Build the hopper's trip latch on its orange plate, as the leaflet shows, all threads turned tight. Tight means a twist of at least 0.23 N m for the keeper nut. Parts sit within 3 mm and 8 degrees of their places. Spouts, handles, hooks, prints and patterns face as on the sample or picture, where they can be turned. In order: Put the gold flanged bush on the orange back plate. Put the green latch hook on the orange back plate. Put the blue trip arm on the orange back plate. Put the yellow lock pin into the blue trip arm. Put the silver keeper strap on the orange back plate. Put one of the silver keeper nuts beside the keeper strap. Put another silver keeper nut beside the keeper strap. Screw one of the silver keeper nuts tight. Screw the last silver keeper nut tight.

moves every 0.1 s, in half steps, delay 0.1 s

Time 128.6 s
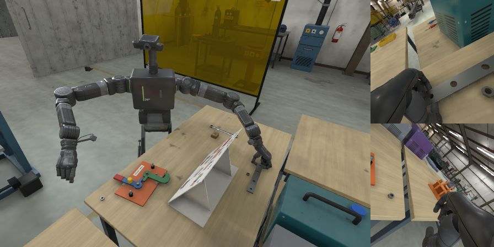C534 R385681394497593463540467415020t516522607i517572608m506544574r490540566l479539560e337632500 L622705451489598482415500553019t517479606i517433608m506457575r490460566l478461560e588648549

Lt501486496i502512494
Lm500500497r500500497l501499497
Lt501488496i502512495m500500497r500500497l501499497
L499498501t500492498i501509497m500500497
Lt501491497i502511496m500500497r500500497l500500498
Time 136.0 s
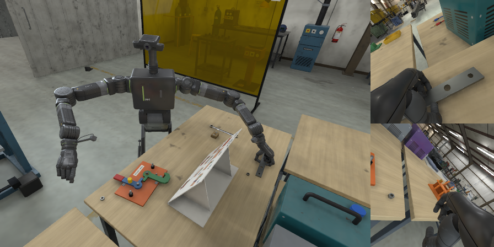C534 R385680394497593462540467415020t516522607i517572608m506544574r490540566l479539560e337632500 L629706457490598482414500550016t517476606i517433607m506456572r490459564l479461557e589646553

Lt501488496i502513495m500500497r500500497l501499498
Lt501493498i502509497m500500497l500500498
Lt501491496i502511495m500500497r500500497l500500498
L499496501t500494497i501509496m500500497l500500498
L499490501m500500497r499500497l500499498
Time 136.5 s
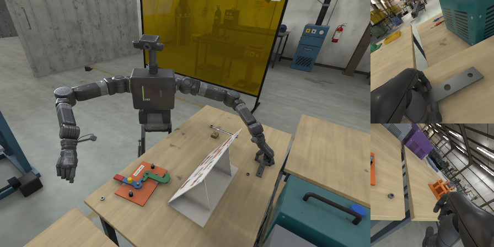C534 R385680394497593462540467415020t516522607i517572608m506544574r490540566l479539560e337632500 L629705457490598482414500550016t517475607i518433608m506456567r491459560l479460554e589646553

L499474501t500493497i502510496m500500497l500499498
L499454504m500500497r500499498
L498436517t500491496i502511495m500499498r500499498l500499498
L496424531t500489495i502513494
L494416548t500487494i502514493r500499499
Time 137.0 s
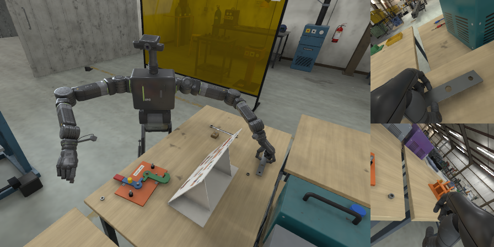C534 R385680394497593463540467415020t516522607i517572608m506544574r490540566l479539560e337632500 L629696459490598482414501550016t517476607i518433608m506456563r490459557l478459551e591641558

L491412561499500501500t501485493i503516492r500498499
L488412573499498501500t501484492i503517491
L484414577
L482420580
L478428582e482436578
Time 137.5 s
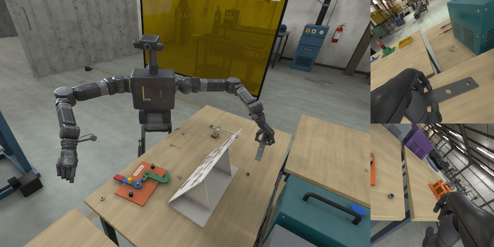C534 R385680394497593462540467415020t516522607i517572608m506544574r490540566l479539560e337632500 L626675476490598481413501549016t517475607i517433608m506455563r490457556l478458551e590623577

L472438582499498501500e475444579
L465448581e468444578
L453454576e463448574
L440458567
L425462548499498501500
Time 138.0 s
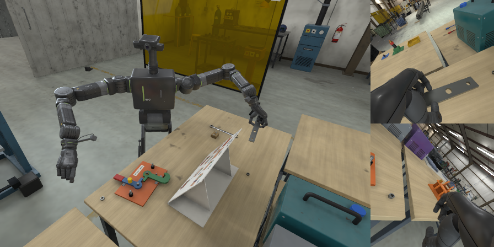C534 R385680394497593462540467415020t516522607i517572608m506544574r490540566l479539560e337632500 L616661497490598480413501548016t517475607i517433609m506455563r490457556l478458551e581608598

L414466530
L408472506501498501500
L405476490501498501500
L404484476
L406488467
